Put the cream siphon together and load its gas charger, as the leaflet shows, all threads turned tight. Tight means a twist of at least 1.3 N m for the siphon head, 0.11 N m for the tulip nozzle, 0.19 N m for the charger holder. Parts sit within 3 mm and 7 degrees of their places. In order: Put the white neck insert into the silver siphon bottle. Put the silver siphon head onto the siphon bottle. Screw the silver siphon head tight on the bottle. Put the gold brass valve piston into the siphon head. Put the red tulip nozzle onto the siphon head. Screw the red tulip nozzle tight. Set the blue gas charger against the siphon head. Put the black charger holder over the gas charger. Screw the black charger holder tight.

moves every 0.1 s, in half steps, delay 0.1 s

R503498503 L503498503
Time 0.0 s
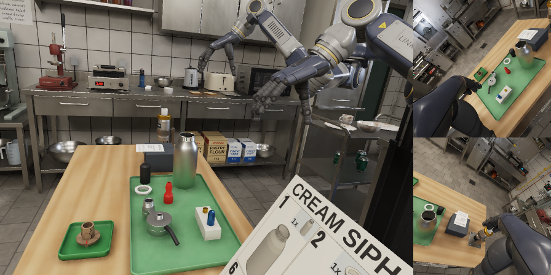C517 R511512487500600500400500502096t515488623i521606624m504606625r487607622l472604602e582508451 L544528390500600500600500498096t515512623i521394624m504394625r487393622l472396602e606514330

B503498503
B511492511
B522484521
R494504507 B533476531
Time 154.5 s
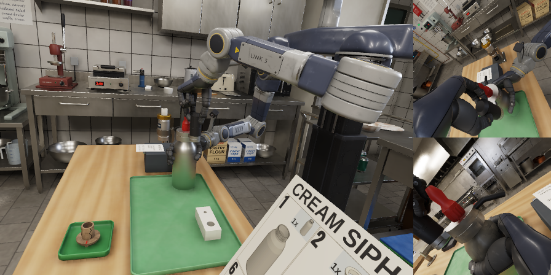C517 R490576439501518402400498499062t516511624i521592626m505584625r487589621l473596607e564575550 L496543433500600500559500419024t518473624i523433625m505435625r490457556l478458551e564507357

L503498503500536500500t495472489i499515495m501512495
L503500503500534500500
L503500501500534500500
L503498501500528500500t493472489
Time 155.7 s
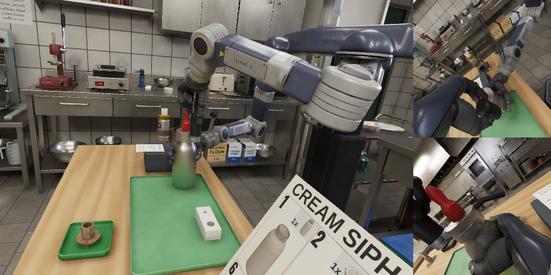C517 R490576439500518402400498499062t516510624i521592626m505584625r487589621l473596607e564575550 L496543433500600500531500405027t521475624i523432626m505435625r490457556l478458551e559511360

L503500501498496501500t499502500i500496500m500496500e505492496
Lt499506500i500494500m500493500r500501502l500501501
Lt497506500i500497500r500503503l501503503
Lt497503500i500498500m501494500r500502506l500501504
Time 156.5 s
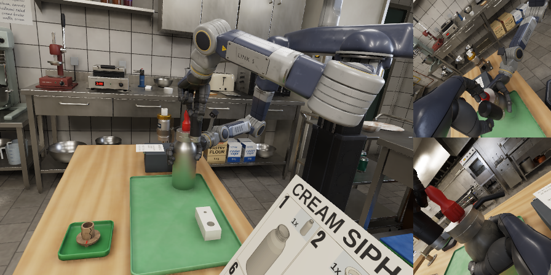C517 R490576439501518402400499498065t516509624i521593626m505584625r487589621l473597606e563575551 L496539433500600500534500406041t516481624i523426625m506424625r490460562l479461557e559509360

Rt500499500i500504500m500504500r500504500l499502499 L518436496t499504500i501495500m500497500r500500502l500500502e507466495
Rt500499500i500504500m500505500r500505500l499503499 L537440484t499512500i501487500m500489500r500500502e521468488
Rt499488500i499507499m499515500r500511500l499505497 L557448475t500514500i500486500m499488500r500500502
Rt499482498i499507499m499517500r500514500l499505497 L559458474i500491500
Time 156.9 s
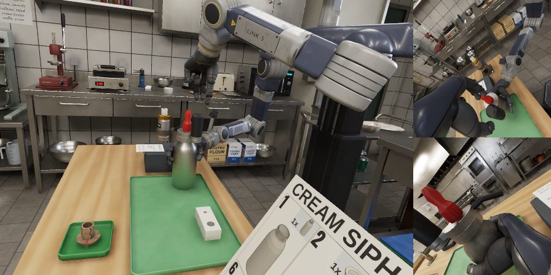C517 R490577439502518402400500498075t517504624i522598626m505589625r487594621l473599605e563575551 L502526431500600500534500406058t515489625i524416626m507416626r490460565l479461559e561502359

Rt499483497i499506499m499514500l499505497 L548470480t500504500
Rt499493499i500506498r500505500l499503499 L526484490
R504498505t500499500
R503490525t500502501
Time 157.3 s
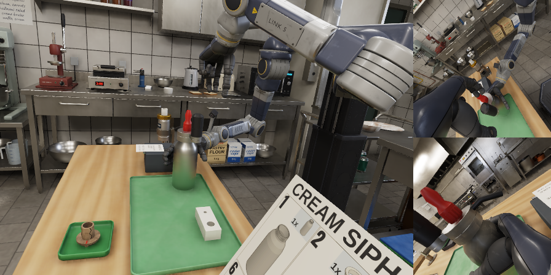C517 R490577439502518402400500498096t515486622i521608623m504606625r487607622l472605602e563575551 L510521427500600500534500406070t515496625i524411626m506410626r490460566l479461560e569500355

R501482544
R503478559i500501499
R502476563i501500500
R502478563
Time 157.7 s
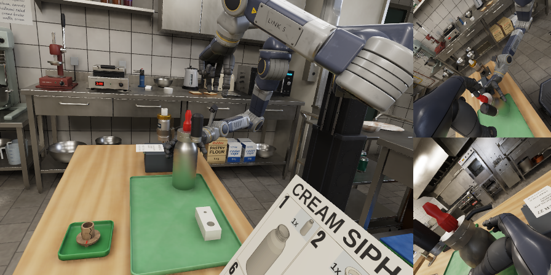C517 R490573449502518402400500498096t515488623i521605624m504606625r487607622l472605602e563571560 L510521427500600500534500406070t515496625i524411626m506410626r490460566l479461560e568500355

R504478563i500501500
R506482557
R507484548
R506492528 L504498500
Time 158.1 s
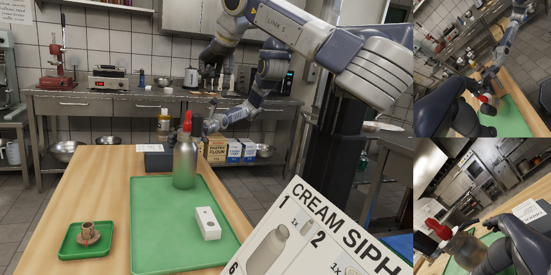C517 R490569462501518402400500499096t515488623i521605624m504606625r487607622l472605602e561560574 L509521427500600500534500406070t515496625i524411626m506410626r490460566l479461560e568500355

hold
hold
R502498499
R503496503
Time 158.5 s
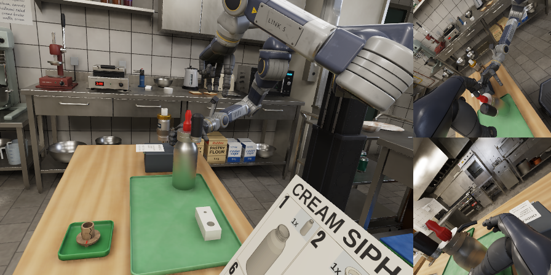C517 R491568464502517402400500498096t515488623i521605624m504606625r487607622l472605602e561556578 L510521427500600500534500406070t515496625i524411626m506410626r490460566l479461560e568500355

R510488515
R519478527
R527468539
R529464545
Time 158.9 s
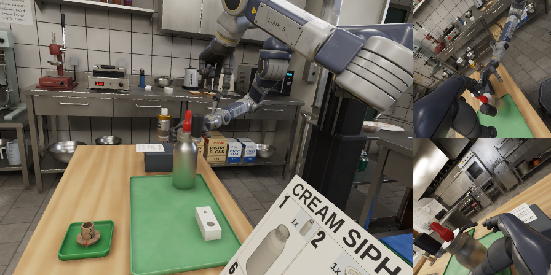C517 R493565468502517402400500498096t515488623i521605624m504606625r487607622l472605602e563553581 L510521427500600500534500406070t515496625i524411626m506410626r490460566l479461560e568500355

R525468540
R519478529
R509488514
R503496503
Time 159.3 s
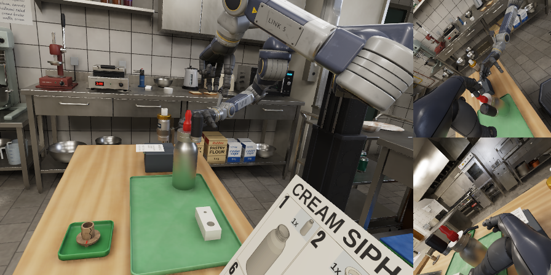C517 R498559476501518402400500499096t515488623i521605624m504606625r487607622l472605602e567542589 L510521427500600500534500406070t515496625i524411626m506410626r490460566l479461560e568500355

hold
hold
hold
hold
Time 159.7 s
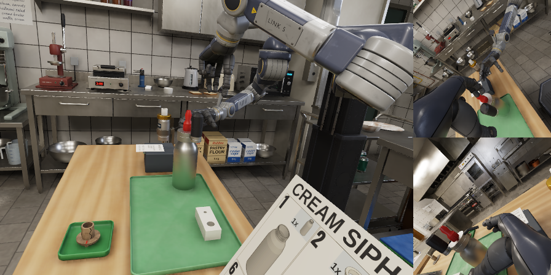C517 R498559476502517402400500498096t515488623i521605624m504606625r487607622l472605602e566540590 L510521427500600500534500406070t515496625i524411626m506410626r490460566l479461560e568500355

hold
hold
hold
hold
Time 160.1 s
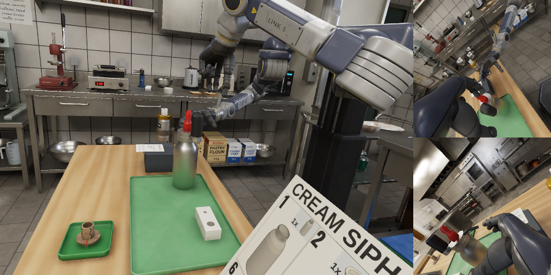C517 R498559476502517402400500498096t515488623i521605624m504606625r487607622l472605602e566540590 L510521427500600500534500406070t515496625i524411626m506410626r490460566l479461560e568500355

hold
hold
hold
hold
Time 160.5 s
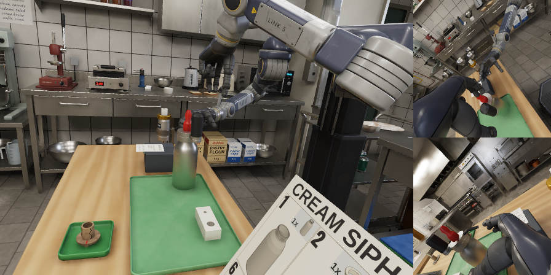C517 R498559476502517402400500498096t515488623i521605624m504606625r487607622l472605602e566540590 L510521427500600500534500406070t515496625i524411626m506410626r490460566l479461560e568500355

done
